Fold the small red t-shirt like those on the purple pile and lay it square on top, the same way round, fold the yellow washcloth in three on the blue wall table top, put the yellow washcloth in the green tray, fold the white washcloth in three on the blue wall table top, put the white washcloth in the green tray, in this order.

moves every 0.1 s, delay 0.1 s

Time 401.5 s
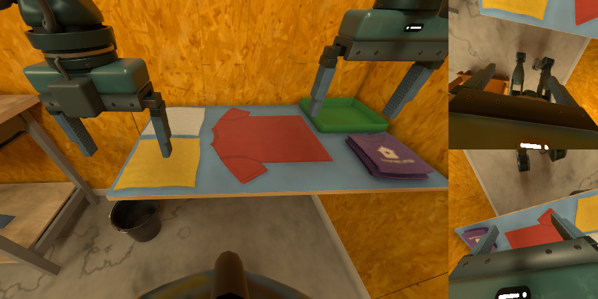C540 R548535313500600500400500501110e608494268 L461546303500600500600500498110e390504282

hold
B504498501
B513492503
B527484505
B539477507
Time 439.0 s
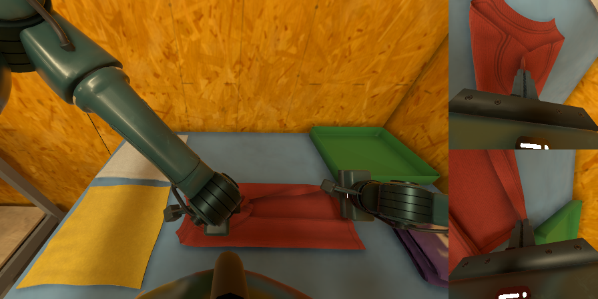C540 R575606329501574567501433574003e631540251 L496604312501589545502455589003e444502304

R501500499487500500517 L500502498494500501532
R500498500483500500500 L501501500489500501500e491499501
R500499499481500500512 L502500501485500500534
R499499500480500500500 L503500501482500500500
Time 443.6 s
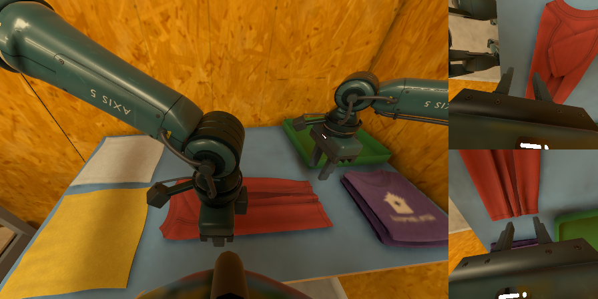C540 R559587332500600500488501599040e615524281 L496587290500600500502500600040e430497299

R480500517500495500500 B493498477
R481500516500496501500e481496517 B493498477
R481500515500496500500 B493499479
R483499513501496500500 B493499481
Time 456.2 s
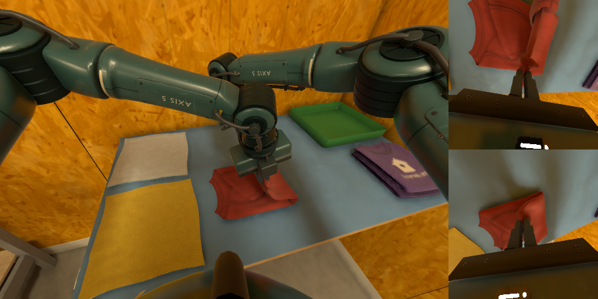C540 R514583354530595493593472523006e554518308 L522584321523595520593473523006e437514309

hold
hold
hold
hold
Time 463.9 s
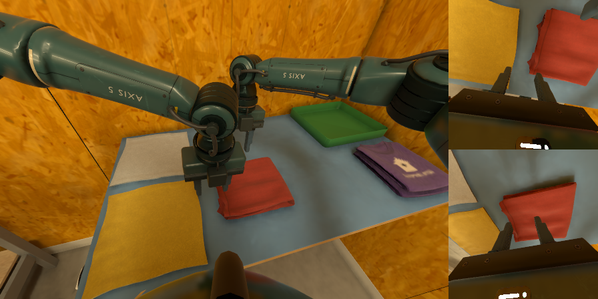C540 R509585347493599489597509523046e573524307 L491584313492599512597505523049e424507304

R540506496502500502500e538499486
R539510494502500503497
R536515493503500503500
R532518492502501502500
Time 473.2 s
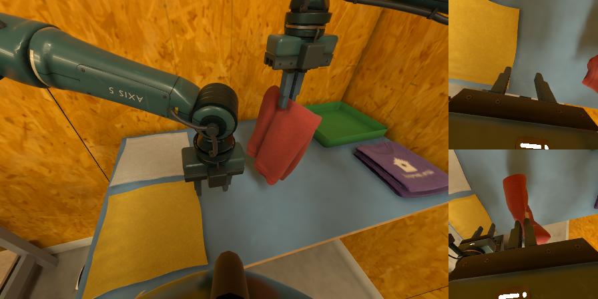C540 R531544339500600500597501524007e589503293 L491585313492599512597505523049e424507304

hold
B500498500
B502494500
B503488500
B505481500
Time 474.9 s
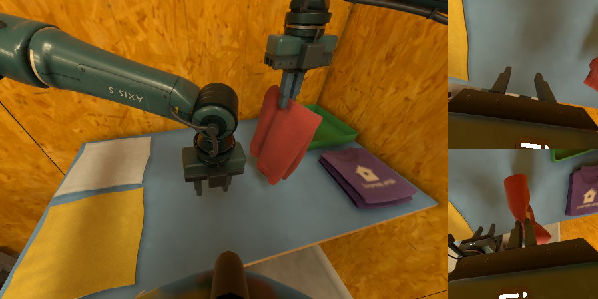C540 R531544339499600499597501524007e589503293 L491585313492599512597505523049e424507304

hold
hold
hold
hold
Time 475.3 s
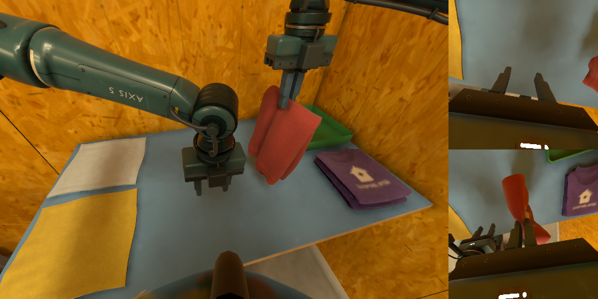C540 R531544339499600500597501524007e589503293 L491585313492599512597505523049e424507304

hold
hold
hold
hold
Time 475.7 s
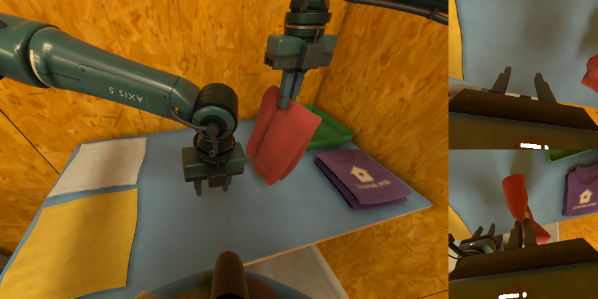C540 R531544339500600500597501524007e589503293 L491585313492599512597505523049e424507304

R503500501500498500500
R507500502500495500500
R511500503500492500500
R514500503500490500500
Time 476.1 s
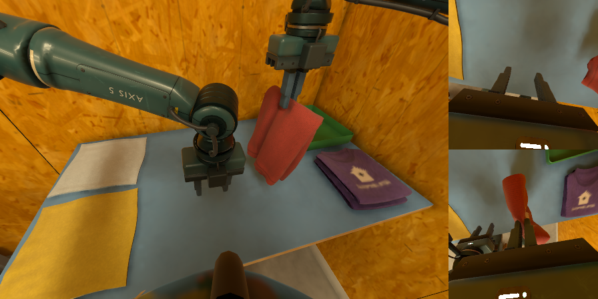C540 R533544340500600500596501527007e590504293 L491585313492599512597505523049e424507304

R519500505500487500500
R523500506500485500500
R524500508500484500500
R524500508500483500500
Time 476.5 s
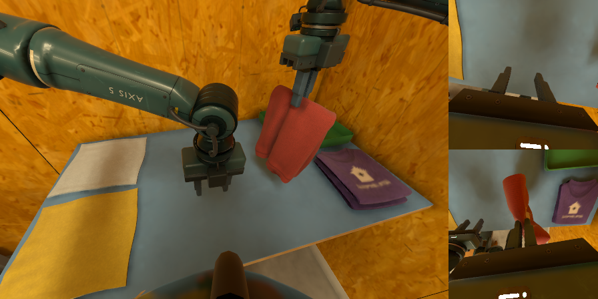C540 R540544342499600500590501543007e594506292 L491585313492599512597505523049e424507304

R524500508500483499500
R525500509500484499500
R525500510500484500500
R526500510500483500500
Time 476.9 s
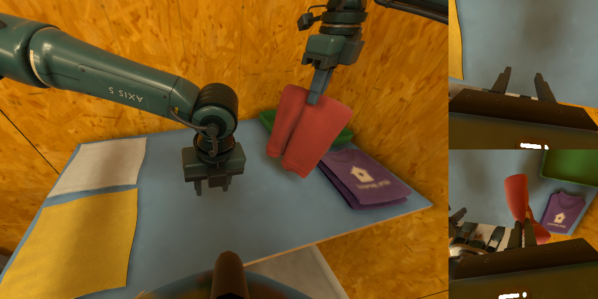C540 R550544345500600500578500563006e598509290 L491585313492599512597505523049e424507304

R526500509500483500500
R526500510500483500500
R526500510500483500500
R527500511500483500500
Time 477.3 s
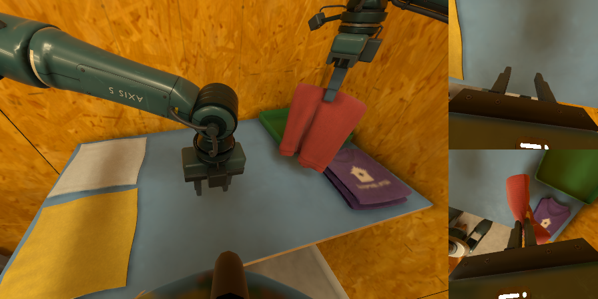C540 R561545349500600500560500580006e601511289 L491585313492599512597505523049e424507304

R527500511501483500500
R527500512501483500500
R527500512501484500500
R528501513502484499500
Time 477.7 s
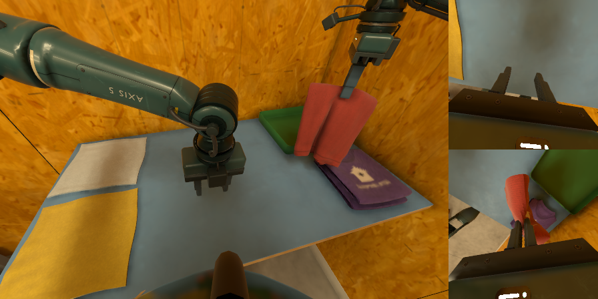C540 R572545354500600500539500592006e603513289 L491585313492599512597505523049e424507304

R528502514502483499500
R528502515502483500500
R528501516502483500500
R528501516502484500500
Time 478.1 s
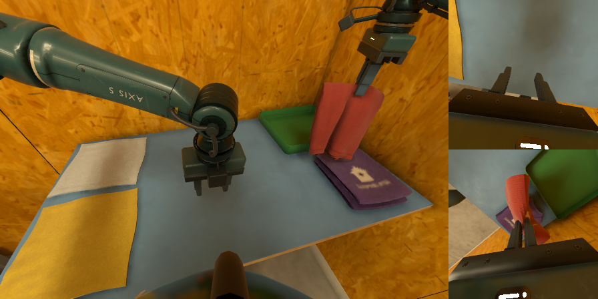C540 R584545360500600503517498599006e603515290 L491585313492599512597505523049e424507304

R525501514501485499500
R521502512501488499500
R516501509501491499500
R512501506501493500500
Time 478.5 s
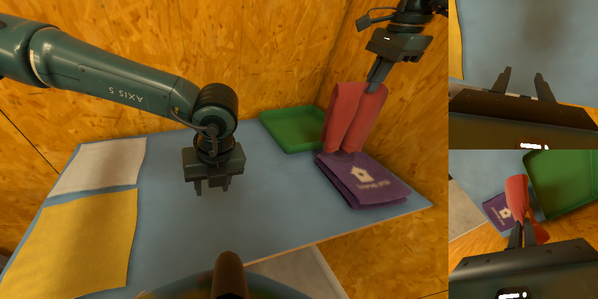C540 R594546366499600504497496600006e600515292 L491585313492599512597505523049e424507304

R506500503
hold
hold
hold
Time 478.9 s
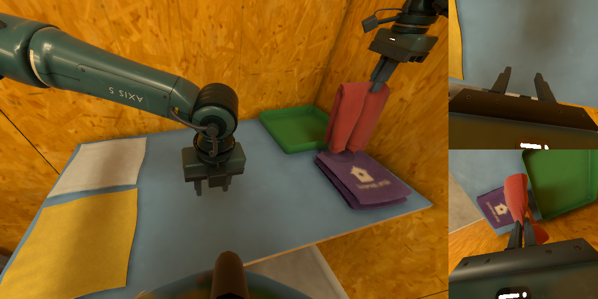C540 R598546367499600505490495599006e598516293 L491585313492599512597505523049e424507304

hold
hold
hold
hold
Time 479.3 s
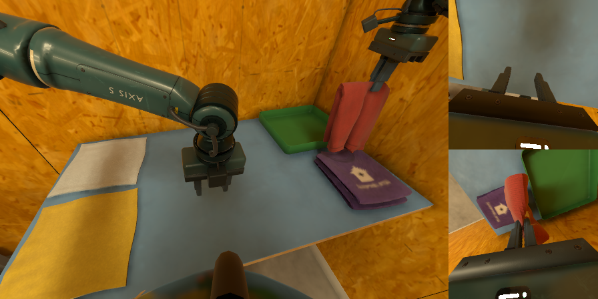C540 R598546367499600505491495599006e599516293 L491585313492599512597505523049e424507304

hold
hold
hold
hold
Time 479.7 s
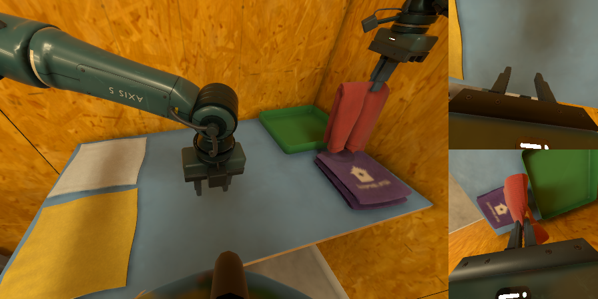C540 R597546367499600505491495599006e599515293 L491585313492599512597505523049e424507304

hold
hold
hold
hold
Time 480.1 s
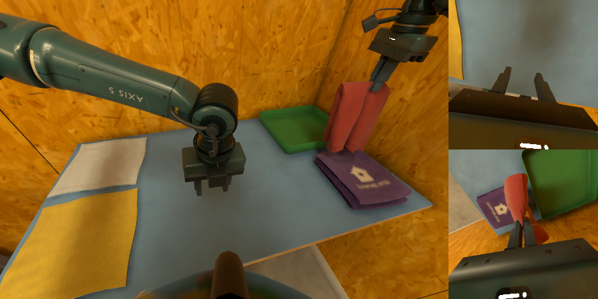C540 R598546367499600505491495599006e599515293 L491585313492599512597505523049e424507304

hold
hold
hold
hold
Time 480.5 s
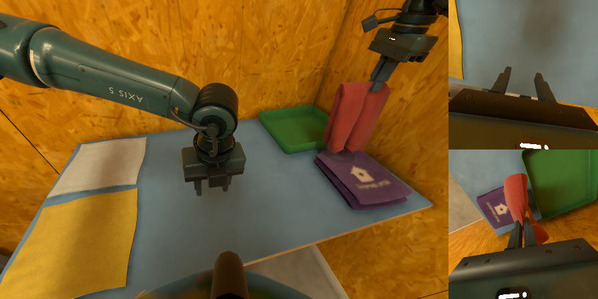C540 R598546367499600505491495599006e599515293 L491585313492599512597505523049e424507304

hold
R500500503501499500500
R500501507502499500500
R500502511503499500500
R500504513504498501500
R501508513506498501500
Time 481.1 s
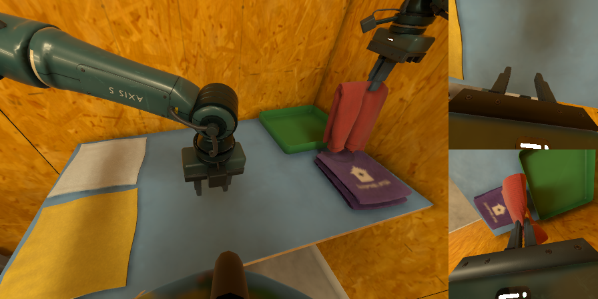C540 R597547370499600507490493599006e597516294 L491585313492599512597505523049e424507304

R501513512508497501500
R501517507508497501500
R501518500508498501500e526509484
R502516493507498501500e529508478
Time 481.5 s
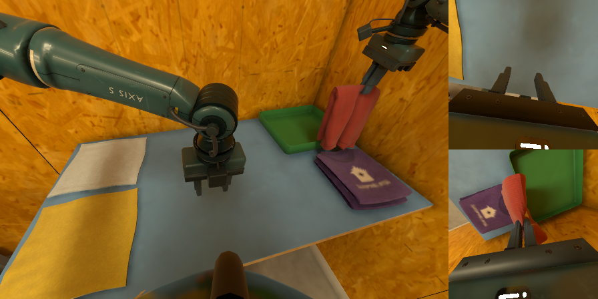C540 R598551374497599517486483598006e601519293 L491585313492599512597505523049e424507304

R502511487507498502500
R503507483506498502500
R503505482505499501500
R503504482505499501500
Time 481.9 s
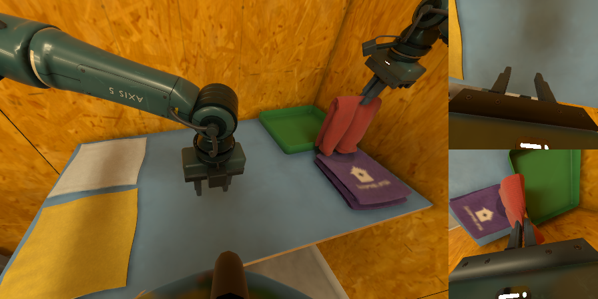C540 R599557370495596526485473595006e613523283 L491585313492599512597505523049e424507304

R504504481505500501500
R504504482505500501500
R504505482505500501500
R503505482505499502500
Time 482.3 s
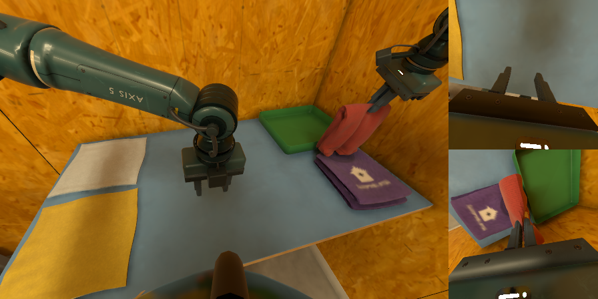C540 R600558362494594533485466593006e621526273 L491585313492599512597505523049e424507304

R504506482505499502500
R504506482505500501500
R503507483505500501500
R503508483505500501500
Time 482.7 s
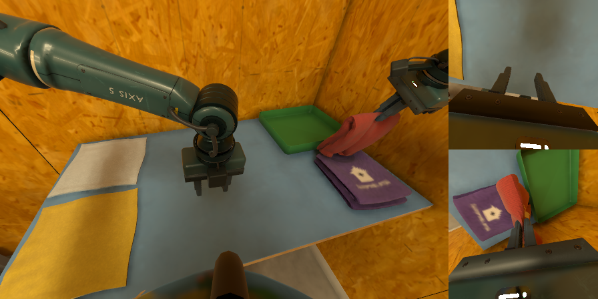C540 R602561355492591540485459590006e627530263 L491585313492599512597505523049e424507304

R504509484505500501500
R504510484504500501500
R503510484504500501500
R503511484504500501500
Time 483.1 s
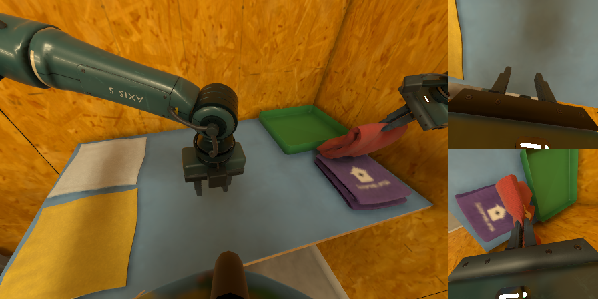C540 R603564348491588547486452587006e631534253 L491585313492599512597505523049e424507304

R503511485505500501500
R503512485505500501500
R502513485505500501500
R503513486504500502500
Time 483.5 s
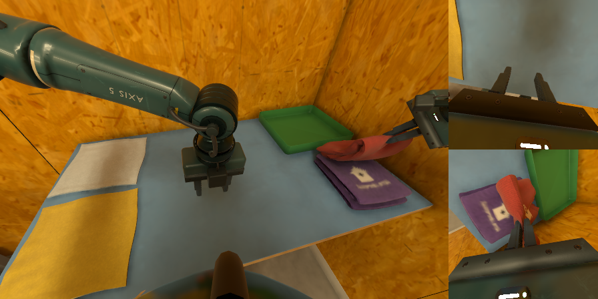C540 R604569342490584553487446583006e633538242 L491585313492599512597505523049e424507304

R503513487504500502500
R502511489504499501500
R502510491504500500500
R501507493503500500500
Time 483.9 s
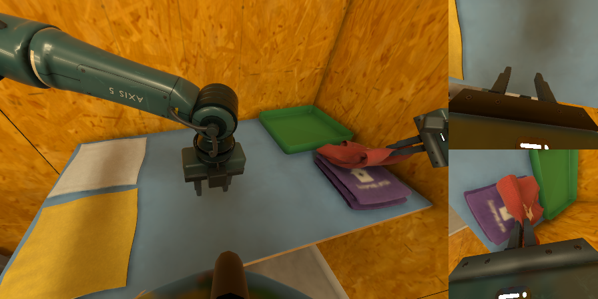C540 R605574336488581558487441580006e633541233 L491585313492599512597505523049e424507304

R501506495
R500503497
hold
hold
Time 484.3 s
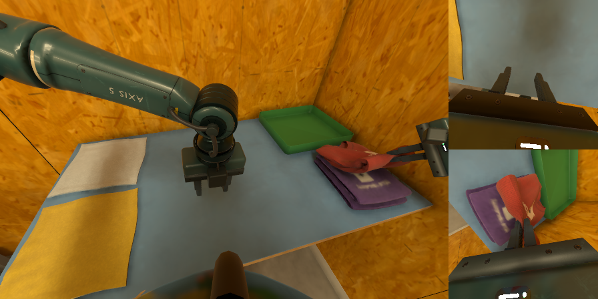C540 R606577334488579560487439578006e633541229 L491585313492599512597505523049e424507304

hold
R501501498502500501500
R502504496
R502507494503500501500
R501508493504500500500
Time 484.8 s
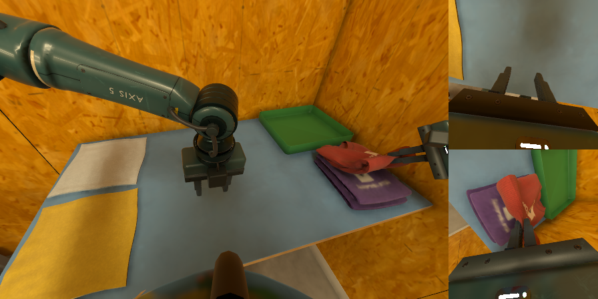C540 R606578333487578561488438577006e633542227 L491585313492599512597505523049e424507304

R502511490505500501500e497507480
R502514488505500501500e496509479
R503515489506500501500
R502515490506500501500
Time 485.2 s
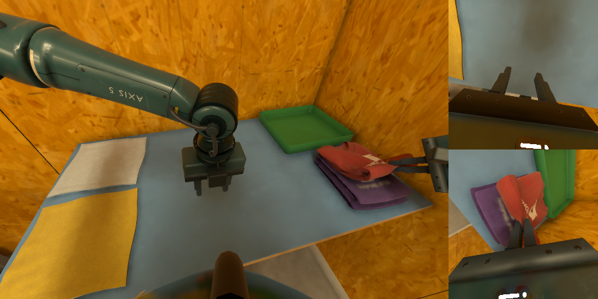C540 R607582329486574566489433573006e632544220 L491585313492599512597505523049e424507304

R502517490506499501490
R502517490506499501500
R502517491506499500500
R501517493505500500500
